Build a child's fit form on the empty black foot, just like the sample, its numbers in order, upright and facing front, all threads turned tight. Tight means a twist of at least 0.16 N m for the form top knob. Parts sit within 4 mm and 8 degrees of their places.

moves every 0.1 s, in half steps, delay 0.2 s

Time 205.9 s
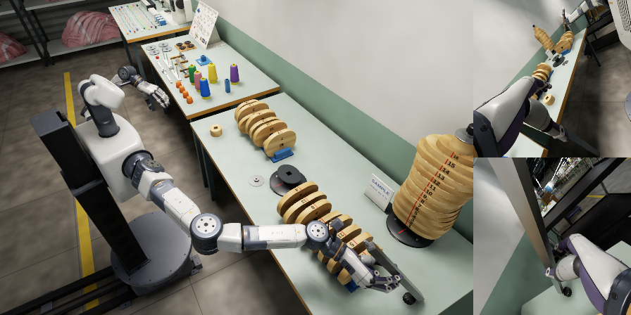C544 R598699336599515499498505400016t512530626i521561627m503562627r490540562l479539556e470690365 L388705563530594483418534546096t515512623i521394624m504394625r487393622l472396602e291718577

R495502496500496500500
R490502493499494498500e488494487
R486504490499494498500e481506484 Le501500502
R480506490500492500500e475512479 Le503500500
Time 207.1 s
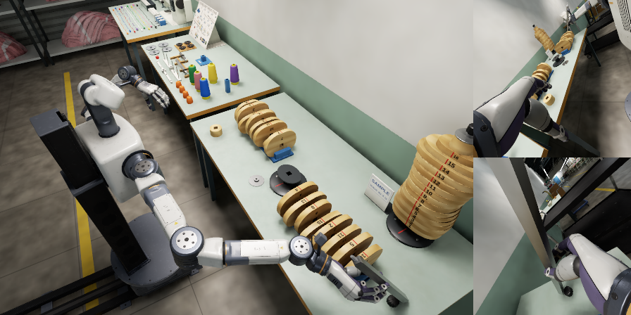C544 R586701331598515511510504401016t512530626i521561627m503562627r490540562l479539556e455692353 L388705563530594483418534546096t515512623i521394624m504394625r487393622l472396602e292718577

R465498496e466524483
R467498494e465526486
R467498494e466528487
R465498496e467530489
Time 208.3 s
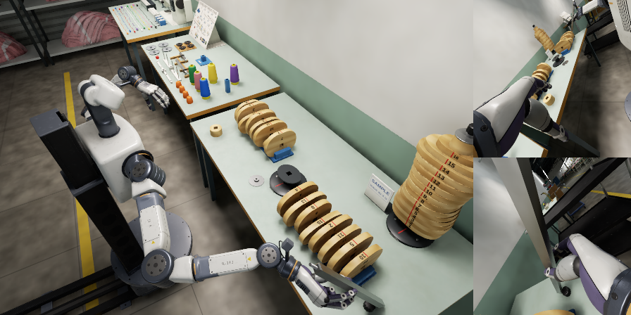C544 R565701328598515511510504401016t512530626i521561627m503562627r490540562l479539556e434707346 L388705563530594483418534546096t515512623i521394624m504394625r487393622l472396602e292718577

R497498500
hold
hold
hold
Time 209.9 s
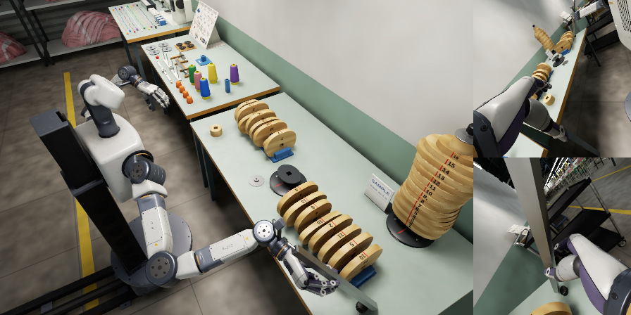C544 R556702336597515481481505402016t512530626i521561627m503562627r490540562l479539556e438712348 L388705563530594483418534546096t515512623i521394624m504394625r487393622l472396602e292718577

R483498532500524500500
R486496529500522500500
R491498526500518500500
R492500523500516500500
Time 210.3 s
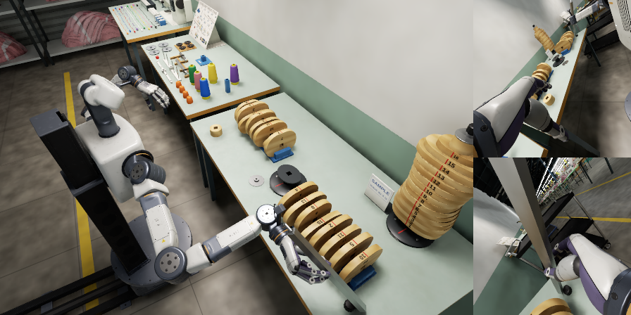C544 R552701342592515464463504407016t512530626i521561627m503562627r490540562l479539556e445708350 L388705563530594483418534546096t515512623i521394624m504394625r487393622l472396602e292718577

R486498518
R477498516500504500500
R470498514
R469498515500502500500
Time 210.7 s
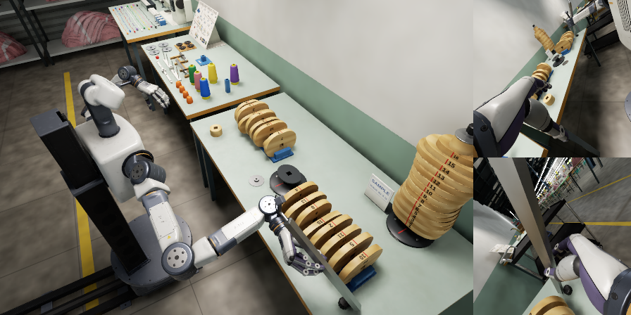C544 R549702346589515457456504410016t512530626i521561627m503562627r490540562l479539556e448707351 L388705563529594483418534546096t515512623i521394624m504394625r487393622l472396602e292718577

R467498516
R467500516500502500500
R469500515
R470498516500502500500e489514498
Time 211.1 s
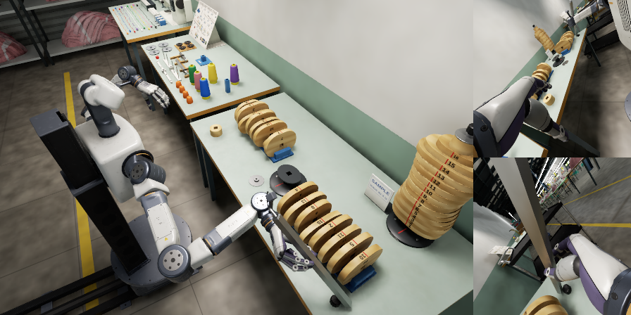C544 R542702349589515456455504411016t512530626i521561627m503562627r490540562l479539556e445708350 L388705563530594483418534546096t515512623i521394624m504394625r487393622l472396602e292718577

R470498516e488524501
R472498515e490526503
R475498513499502498500e493524505
R478500511e492520503
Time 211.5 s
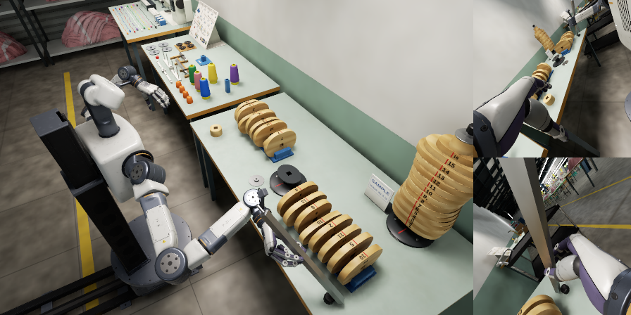C544 R536701353588515455454505411016t512530626i521561627m503562627r490540562l479539556e442712350 L388705563530594483418534546096t515512623i521394624m504394625r487393622l472396602e292718577

R484500509e495516503
R489498505e498514504
hold
R498498501
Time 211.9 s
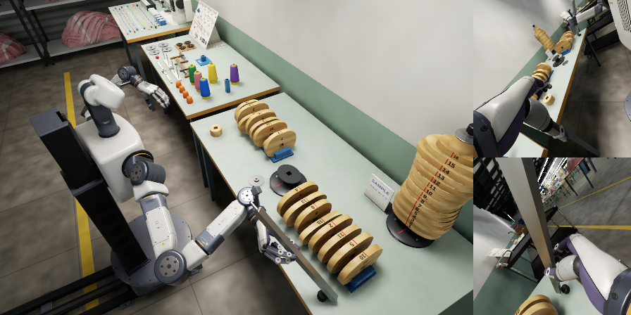C544 R532702355588514454453504412016t512530626i521561627m503562627r490540562l479539556e441716351 L388705563530594483418534546096t515512623i521394624m504394625r487393622l472396602e292718577

hold
hold
hold
hold
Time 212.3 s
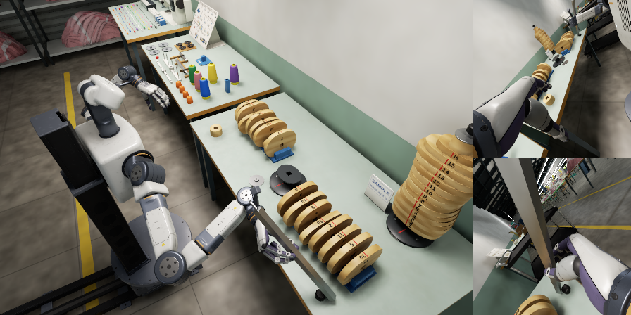C544 R532702355588514454453504412016t512530626i521561627m503562627r490540562l479539556e441716351 L388705563530594483418534546096t515512623i521394624m504394625r487393622l472396602e292718577

hold
R500494500e501494502 L498496501e499496498
R500482500e501484502 L498484501e499484498
R498468501e501470502 L500470500e499472498
R498458501e501458502 L500458500e500460500
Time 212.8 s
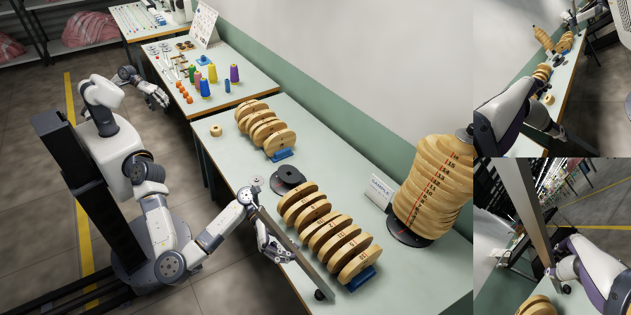C544 R532700355588514454453504412016t512530626i521561627m503562627r490540562l479539556e441715351 L388704563530594483418534546096t515512623i521394624m504394625r487393622l472396602e291717577

R498448501e503452500 L500448500e498450501
R500442500e504450499 L500444500e498444504
R500448500e503454500 L500450500e498450501
R500454500e503458500 L498456501e500456500
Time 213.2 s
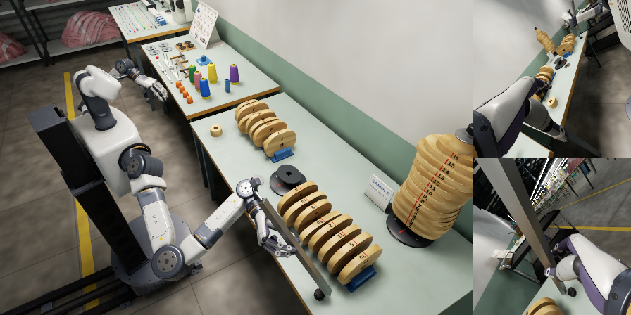C544 R532689355588514454453504412016t512530626i521561627m503562627r490540562l479539556e442705351 L388693563530594483418534546096t515512623i521394624m504394625r487393622l472396602e292706578

R500458500e500460500 L498460501e499462498
R498458501e500458500 L500460500e499460498
R497456500e500456500 L500458500e500458500
R500458500e500458500 L500458500e500460500
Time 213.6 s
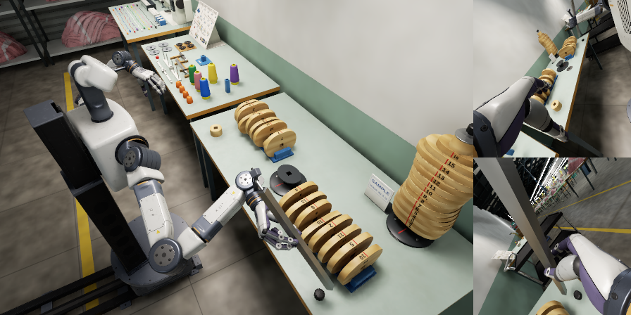C544 R532680355588514454453504412016t512530626i521561627m503562627r490540562l479539556e442696351 L388684563530594483418534546096t515512623i521394624m504394625r487393622l472396602e291697578

R500458500e501458502 L500460500e499460498
R498456501e500456500 L500458500e499458498
R498460501e500456500 L498462501e499462498
R500470500e498462501 L498470501e499472496
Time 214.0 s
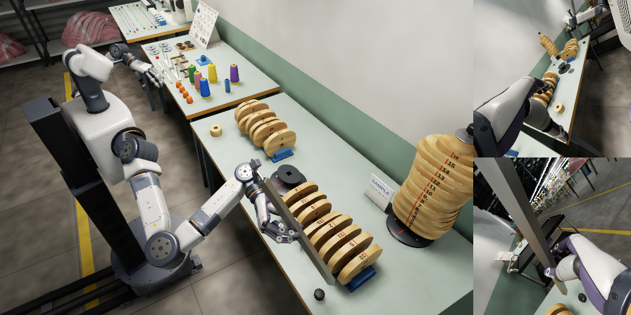C544 R532670355588514454453504412016t512530626i521561627m503562627r490540562l479539556e441687351 L388674563530594483418534546096t515512623i521394624m504394625r487393622l472396602e292687578

R500484500e498478501 L500486500e499486496
L500496500
hold
hold
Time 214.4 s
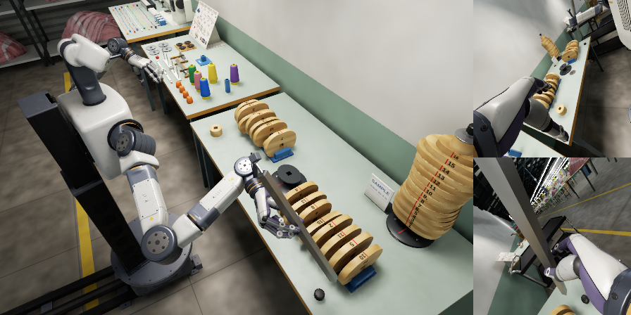C544 R532667355588514454453504412016t512530626i521561627m503562627r490540562l479539556e441682351 L388671563530594483418534546096t515512623i521394624m504394625r487393622l472396602e292684577

hold
R498496501
R498494504500498503500
R496490508499494506500
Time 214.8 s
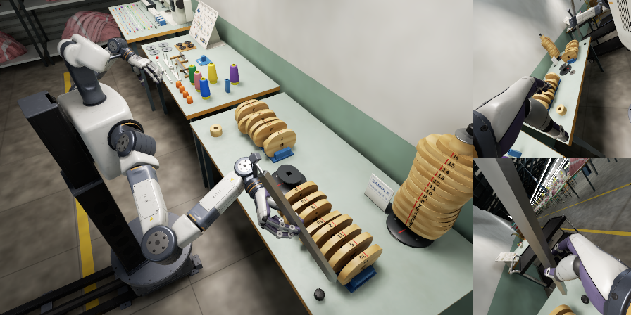C544 R532667355588514454453504412016t512530626i521561627m503562627r490540562l479539556e441682351 L388670563530594483418534546096t515512623i521394624m504394625r487393622l472396602e292684577

R493484515500490510500
R491480521499488513500
R488474528497484517500
R487470534497478520500
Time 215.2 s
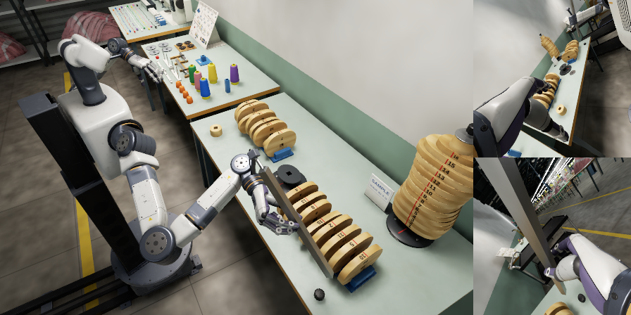C544 R531664358589520460459501409016t512530626i521561627m503562627r490540562l479539556e440681351 L388670563530594483418534546096t515512623i521394624m504394625r487393622l472396602e292684577

R483470539496474522500
R481470543496472522500
R481472546498472521500
R482476547498470521500
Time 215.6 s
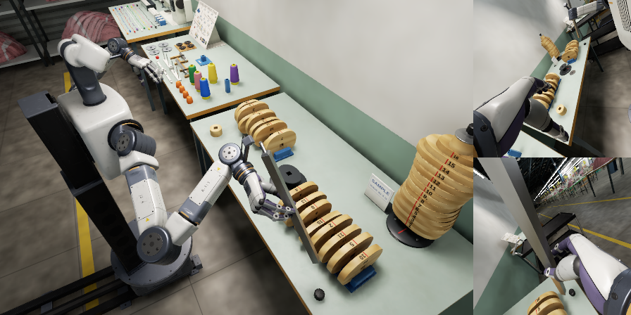C544 R528659367591534476477493403016t512530626i521561627m503562627r490540562l479539556e439681350 L388670563530594483418534546096t515512623i521394624m504394625r487393622l472396602e292683577

R485480548498468521500
R486482546498466518500
R488482548497466517500
R489484550499466516500e512506506
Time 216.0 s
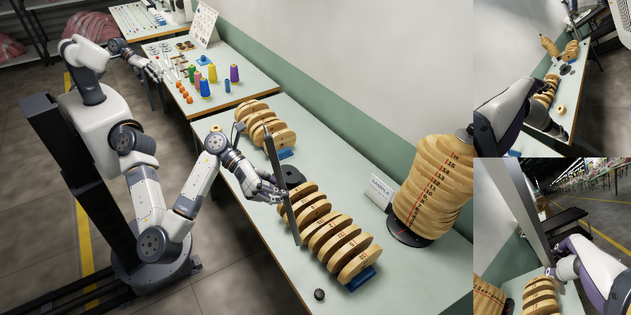C544 R524655378588548497502490400016t512530626i521561627m503562627r490540562l479539556e440680350 L388670563530594483418534546096t515512623i521394624m504394625r487393622l472396602e292683577

R492486550499466516500
R493488552500464514500
R494492553500464514500
R496492557501464512500
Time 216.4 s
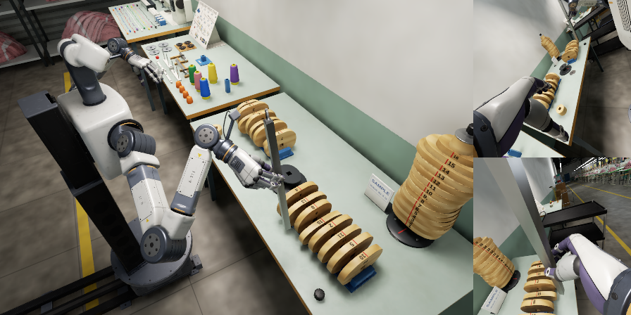C544 R522653390579558518528491404016t512530626i521561627m503562627r490540562l479539556e443680351 L388670563530594483418534546096t515512623i521394624m504394625r487393622l472396602e292683577

R500494559501464512500
R503496559500462510500
R504498561501462509500e517496507
R505498565503464508500e524496510
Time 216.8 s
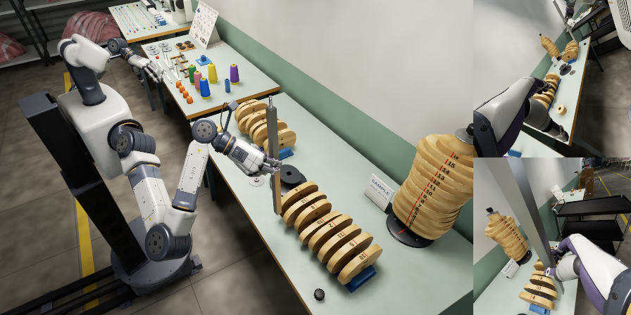C544 R522652403566565538554495416016t512530626i521561627m503562627r490540562l479539556e446679352 L388670563530594483418534546096t515512623i521394624m504394625r487393622l472396602e292683577

R509498567502464506500e522488507
R513500570501462504500e519484506
R516504570501462504500
R520504569501462504500
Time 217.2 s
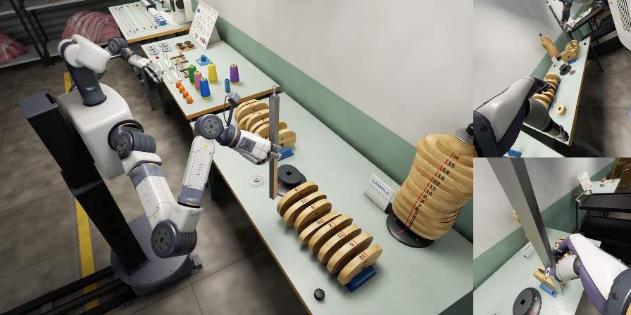C544 R523652418550567555575499434016t513530626i521561627m503562627r490540562l479539556e451676354 L388670563530594483418534546096t515512623i521394624m504394625r487393622l472396602e292683577

R523506567501462502500
R526506567501462502500
R529508565501462502500
R533508563502462499500
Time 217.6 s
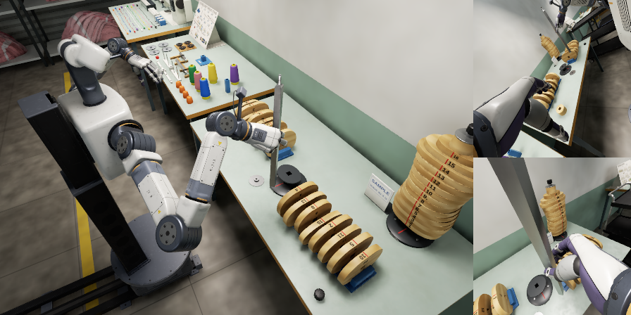C544 R527654434530568567591501458016t513530626i521561627m503562627r490540562l479539556e455671355 L388670563530594483418534546096t515512623i521394624m504394625r487393622l472396602e292683577

R536512560500462497500
R536514558500462497500
R538516554500462500500
R540520553500462500500
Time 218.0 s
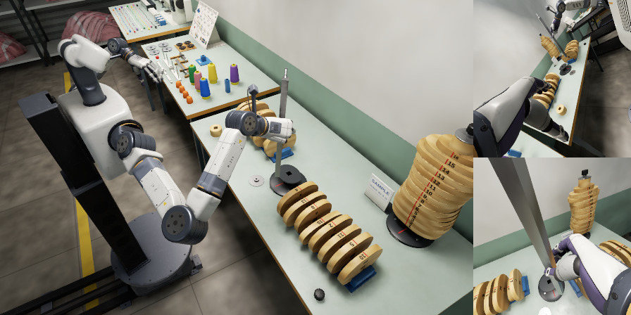C544 R534656448510568573599501486016t513530626i521561627m503562627r490540562l479539556e460665357 L388670563530594483418534546096t515512623i521394624m504394625r487393622l472396602e291683577

R539524548500464500500
R537526545500464500500
R535526539502466499500
R530524532502470499500
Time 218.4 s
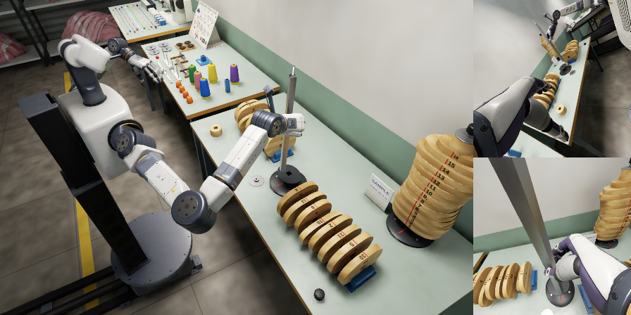C544 R541662459489568572599501514016t512530626i521561627m503562627r490540562l479539556e468656363 L388670563530594483418534546096t515512623i521394624m504394625r487393622l472396602e291683577

R526520526500476500500
R521514519500482500500e521474527
R514510512502488499500e517480520
R507504507500492497500e508486511
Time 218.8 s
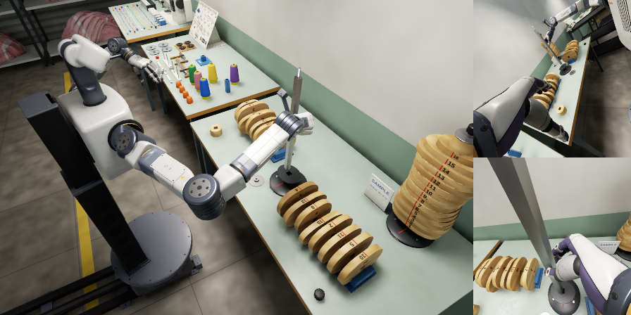C544 R547666465475568569594501533016t512530626i521561627m503562627r490540562l479539556e474650369 L388670563530594483418534546096t515512623i521394624m504394625r487393622l472396602e292683577

R502502503
R501498502500500500500
hold
hold
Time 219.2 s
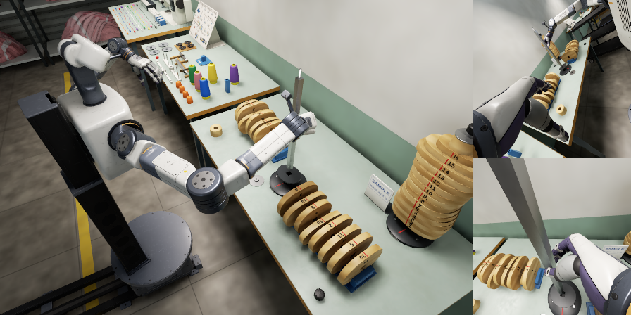C544 R548667466473568569593500536016t512530626i521561627m503562627r490540562l479539556e475648371 L388670563530594483418534546096t515512623i521394624m504394625r487393622l472396602e292683577

hold
hold
hold
R499500498
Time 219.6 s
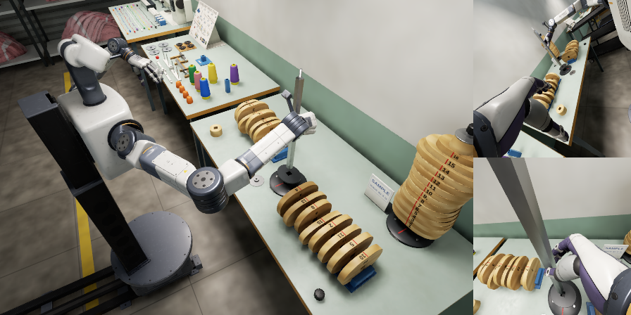C544 R548667466473568569593500536016t512530626i521561627m503562627r490540562l479539556e475648371 L388670563530594483418534546096t515512623i521394624m504394625r487393622l472396602e292683577

R499504498
R500510497
R500514497
R502516496
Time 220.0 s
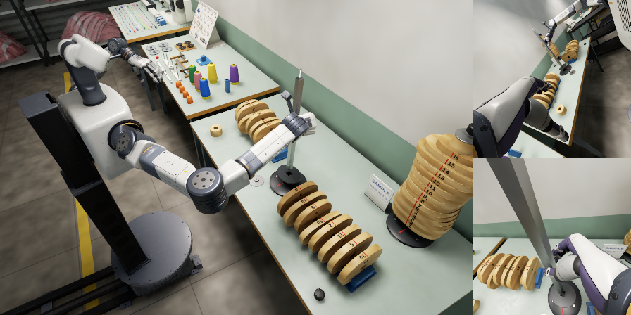C544 R548668465473568569593500536016t513530626i521561627m503562627r490540562l479539556e475648371 L388670563530594483418534546096t515512623i521394624m504394625r487393622l472396602e292683577

R500514497
R500510497
R499506498
R500504500
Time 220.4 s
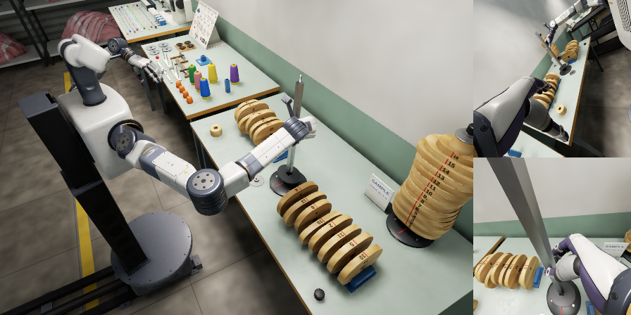C544 R548672465473568569593500536016t512530626i521561627m503562627r490540562l479539556e475649370 L388670563530594483418534546096t515512623i521394624m504394625r487393622l472396602e292683577

R500504500
R500506500
R499508498
R499508498
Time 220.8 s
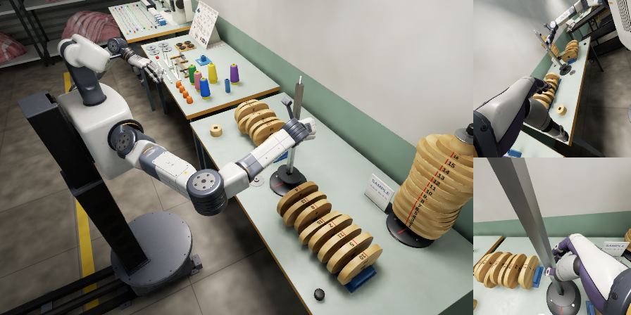C544 R548673465473568569593500536016t512530626i521561627m503562627r490540562l479539556e475650370 L388670563530594483418534546096t515512623i521394624m504394625r487393622l472396602e292683577

R500508500
R500506500
R500504500
hold
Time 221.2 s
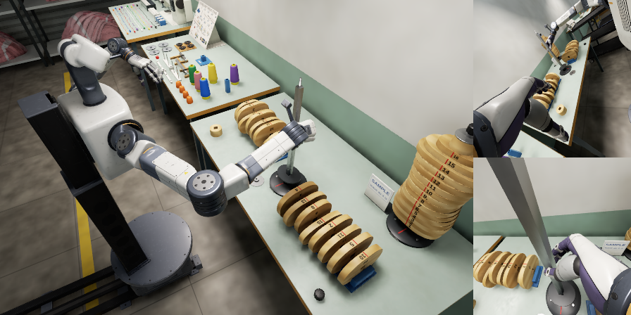C544 R548675465473568569593500536016t513530626i521561627m503562627r490540562l479539556e475650370 L388670563530594483418534546096t515512623i521394624m504394625r487393622l472396602e292683577

hold
hold
R498506501
R498516501500498500500
R498526501
